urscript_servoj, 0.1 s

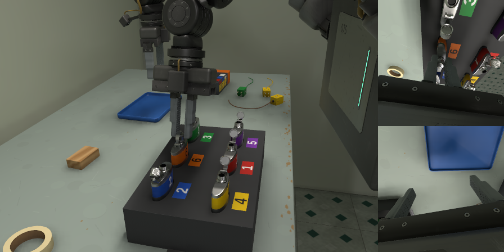R joints 129 28 -128 91 -72 33 147, 563 -289 154, 0 0 -100, 0 -100 0, 110. L joints 135 -6 -121 110 -58 33 96, 435 58 126, 6 25 -97, -98 21 -1, 15. Torso joints 565. Camera 337 614 396, 14 -90 -42, -99 -13 -4
servoj([2.2437, 0.4844, -2.2373, 1.5871, -1.2504, 0.5802, 2.5671]) # right
rq_move(0) # right
servoj([2.3632, -0.1095, -2.1204, 1.9211, -1.0101, 0.5812, 1.6757]) # left
rq_move(220) # left
set_torso([0.565])

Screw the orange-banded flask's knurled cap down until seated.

servoj([2.2443, 0.4826, -2.2382, 1.5831, -1.2516, 0.5828, 2.5643]) # right
servoj([2.4003, -0.1002, -2.1196, 2.0014, -0.9638, 0.4913, 1.3930]) # left
rq_move(197) # left
set_torso([0.564])
